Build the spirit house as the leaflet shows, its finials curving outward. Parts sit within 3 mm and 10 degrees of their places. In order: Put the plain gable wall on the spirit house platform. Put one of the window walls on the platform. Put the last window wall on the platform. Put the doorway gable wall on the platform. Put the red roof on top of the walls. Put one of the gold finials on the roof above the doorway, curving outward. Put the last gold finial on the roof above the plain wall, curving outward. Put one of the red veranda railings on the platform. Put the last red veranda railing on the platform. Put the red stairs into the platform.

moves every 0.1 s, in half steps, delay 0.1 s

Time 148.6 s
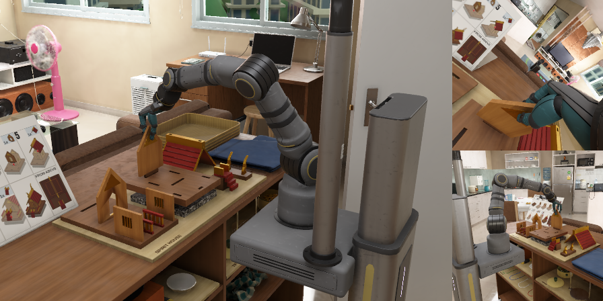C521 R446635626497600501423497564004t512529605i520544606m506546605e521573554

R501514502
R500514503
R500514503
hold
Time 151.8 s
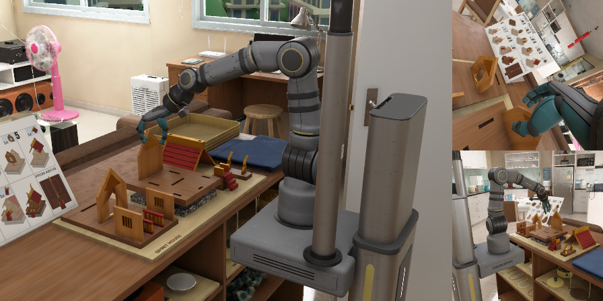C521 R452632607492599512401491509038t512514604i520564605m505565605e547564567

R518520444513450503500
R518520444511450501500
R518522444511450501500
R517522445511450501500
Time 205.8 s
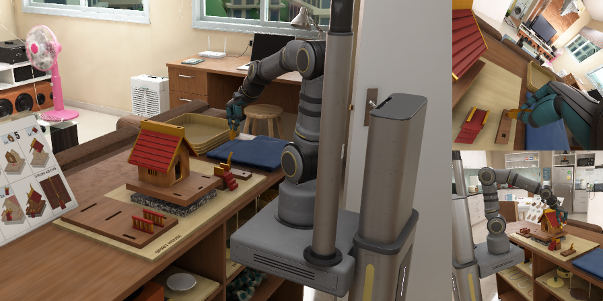C521 R509632645496600496448501585000t513531604i515547605m505537556e558564559

R458406465498554501500
R455410462497554500500
R450420458497554500500
R446428454497554500500
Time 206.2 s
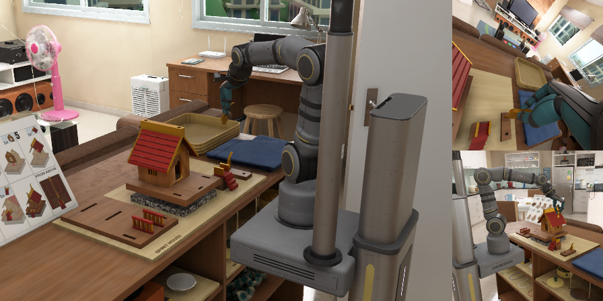C521 R503618639495600497474502597000t513531604i515547605m505537556e557565551

R440440449500554500500
R436448444500554500500
R430460441500554500500
R424470436498552501500
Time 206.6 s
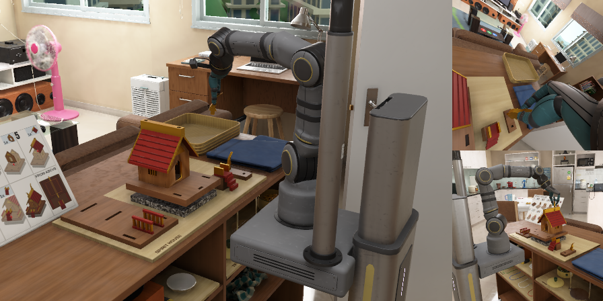C521 R494608631495600498502502600000t513531604i515547605m505537556e554565550

R420480434497552500500
R416486429497552500500
R417492428498552501500
R422500430498552501500
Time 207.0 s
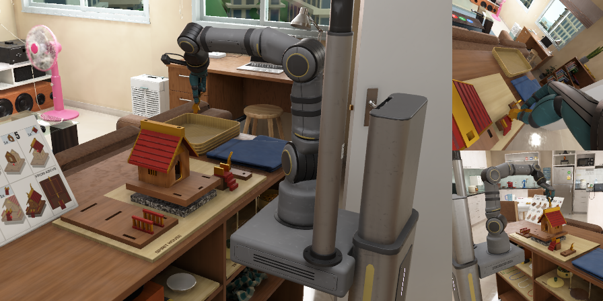C521 R482605620495600498530503595000t513531604i515547605m505537556e549564558

R438516440501546502500
R455532454500536500500
R474532472500522500500
hold
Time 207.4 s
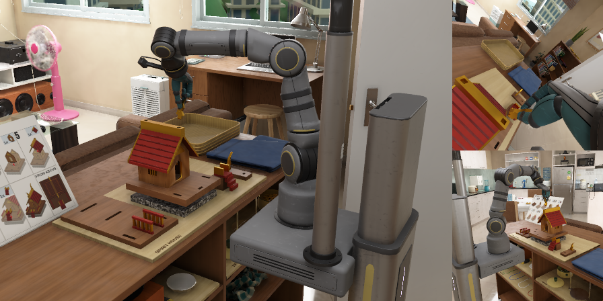C521 R472607611494600500551503586000t513531604i515547605m505537556e542566573

hold
hold
R498500501
hold
hold
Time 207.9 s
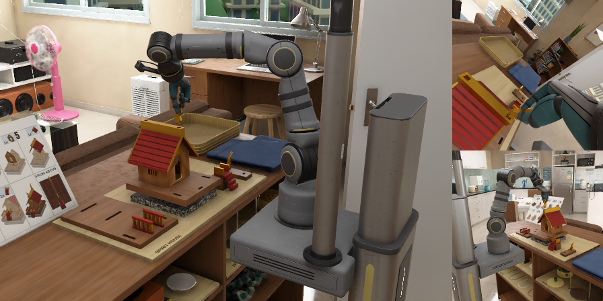C521 R471609610494600500554503584000t513531604i515547605m505537556e540567575

R498506504499504493500
R497510505496508485500
R495514507495510481500e460526549
R495514507493510479500e457526546
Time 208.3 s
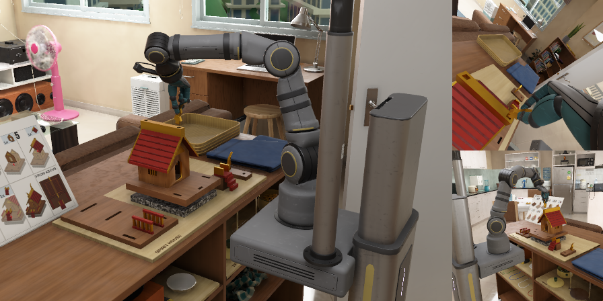C521 R471610610498600499556502583000t513531604i515547605m505537556e538567577

R497510505496508485500
R500506503
hold
hold
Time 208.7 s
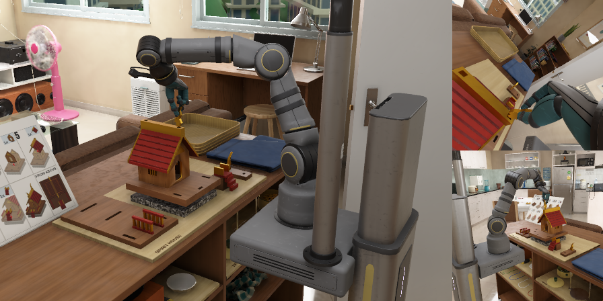C521 R470612611505600497559500581000t513531604i515547605m505537556e533571583

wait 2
R498500501500500497500
R498502501501502494500
R498504501
R498508501501502494500e491502495
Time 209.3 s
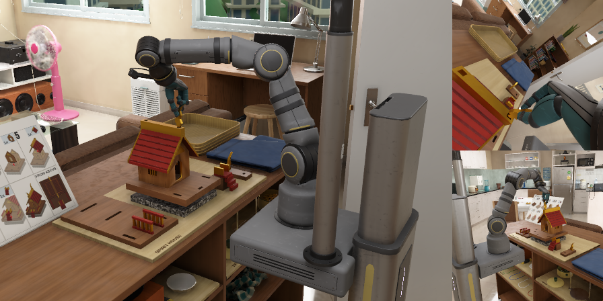C521 R470612610507600497559498580000t513531604i515547605m505537556e532571584

R501510502500500497500
R500514500
R501514502
R500516500
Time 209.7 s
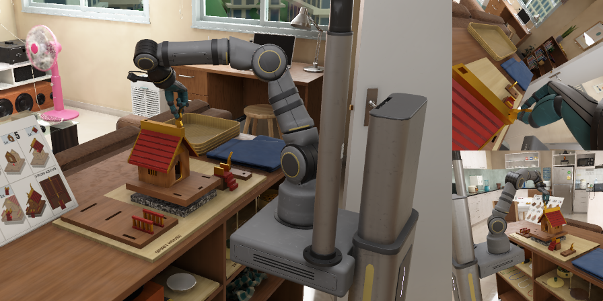C521 R470614610509600497560497580000t513531604i515547605m505537556e531571583

R501512502
hold
R500504503
hold
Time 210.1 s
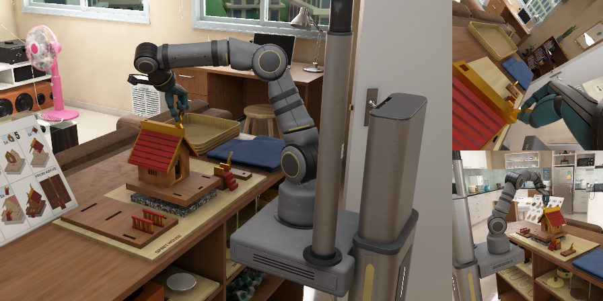C521 R470615610509600497560497580000t513531604i515547605m505537556e531571583

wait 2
Rt501505498i501495498
Rt501500500i500499500
Rt500499500i500501500
Rt500498500i500502500
Rt500498500i500502500
R500496500t500497500i500503500
Rt500492500i499508500m500500502
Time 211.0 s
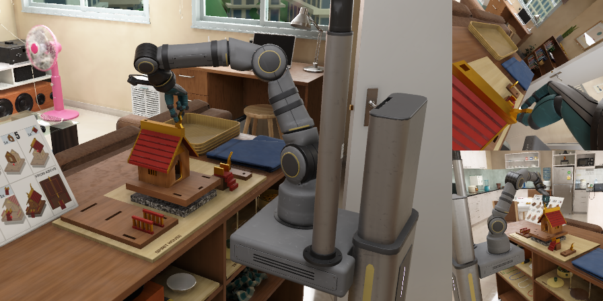C521 R470616610509600497560497580002t513529604i515549605m505537556e531571583

R501488502t500487500i499513500m500500504
R501468502m500500505
R504444505500498500500i499508500m500500504
R518438522499486498500e518486478
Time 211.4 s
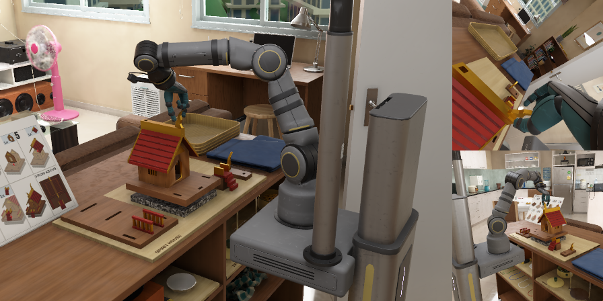C521 R470613610509600497560497580019t513517604i514561605m505536560e531571583

R536446540500474497500
R554470559500460497500m500500501
R563492570500452497500
R568508576501448494500
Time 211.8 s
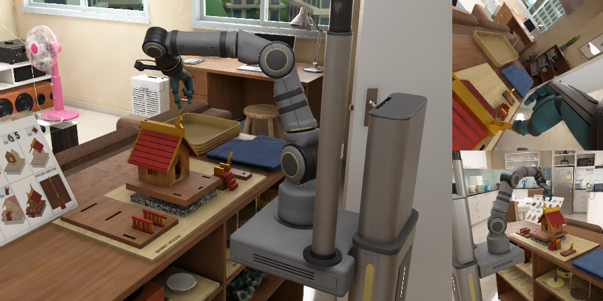C521 R476606616510599498548497588022t513515604i513564605m505536562e536568579

R568516576501448494500
R567522575501448494500
R564526574500448497500
R560532573500448497500
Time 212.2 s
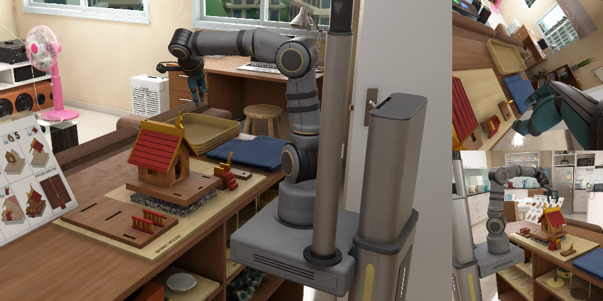C521 R486608628513599501522496598022t513515604i513564605m505536562e546564567

R554540569500446497500
R547548567502446496500
R542556564502446496500
R537564560502448496500
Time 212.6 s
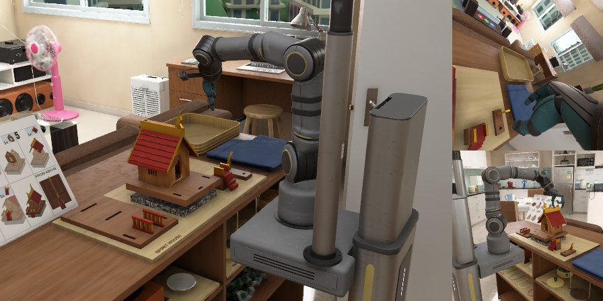C521 R494615638514599505493496600022t513515604i513564605m505536562e550564559

R533572556501448494500
R529580554499448496500
R525584552499446496500
R523586553500446497500
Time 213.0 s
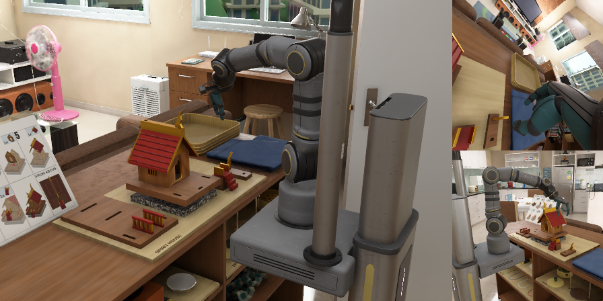C521 R500626647515599508466497594022t513515604i513564605m505536562e552564559

R522588552502446496500
R521588550502446496500
R522590549501448494500
R521590545501448494500
